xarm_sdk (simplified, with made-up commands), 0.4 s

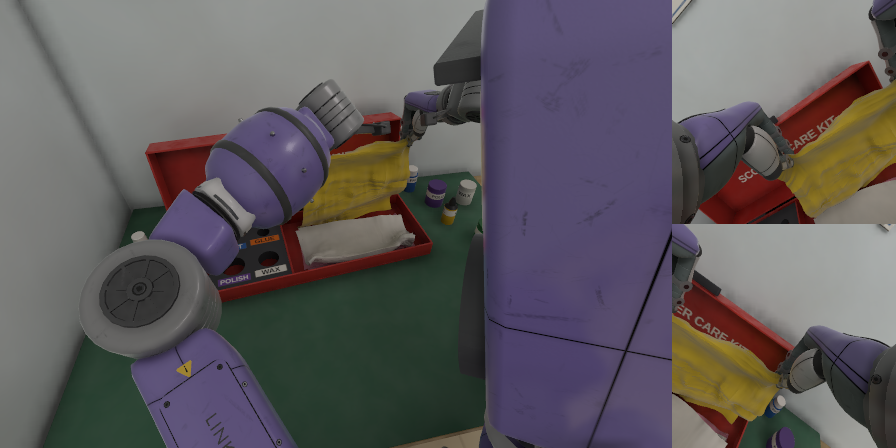R 569 -301 213, 31 -10 -95, 90 -29 32, 0, tips 13 40 125, 22 49 125, 3 50 126, -13 47 121. L 639 -121 208, 30 -12 -95, -88 35 -32, 0, tips 15 -34 122, 21 -45 124, 4 -43 123, -13 -47 122. Base. Camera 163 197 550, 58 -45 -68, -61 -79 0
right.set_servo_cartesian([569.3, -301.1, 212.9, 161.1, -0.2, 72.1])
right.set_gripper_position(0)
right.move_thumb(13.0, 40.3, 124.6)
right.move_index(21.8, 49.0, 125.3)
right.move_middle(3.3, 49.5, 125.9)
right.move_ring(-12.7, 47.3, 121.2)
left.set_servo_cartesian([638.6, -120.5, 207.6, -161.2, 0.0, -111.8])
left.set_gripper_position(0)
left.move_thumb(14.7, -33.6, 122.3)
left.move_index(20.7, -44.7, 123.5)
left.move_middle(3.8, -43.0, 122.9)
left.move_ring(-12.5, -47.1, 122.0)
base.move(0.0, 0.0, 0.0)

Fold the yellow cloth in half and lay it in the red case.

right.set_servo_cartesian([546.8, -293.2, 204.6, 162.5, 0.0, 72.0])
right.move_thumb(21.4, 84.0, 97.5)
right.move_index(18.1, 22.4, 110.9)
right.move_middle(5.6, 34.5, 117.0)
right.move_ring(-12.7, 47.6, 121.2)
left.set_servo_cartesian([616.1, -112.0, 199.1, -162.4, 0.0, -111.9])
left.move_thumb(20.7, -69.8, 103.2)
left.move_index(18.2, -23.7, 111.0)
left.move_middle(5.8, -34.5, 117.3)
